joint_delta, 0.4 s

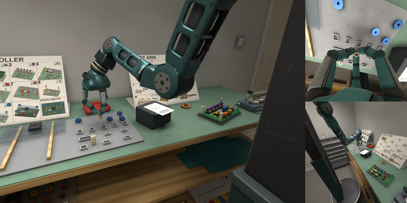R joints -20 15 96 32 -86 129, 453 202 90, 0 1 -100, -24 -97 -1, 10, tips 0 -12 152, 12 7 152, -12 7 152. Torso joints 796. Base. Camera -170 290 365, 83 -43 -36, -45 -89 3

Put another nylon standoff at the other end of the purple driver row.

R643472634469431600490t500508496i490494494m511494494 B500500500
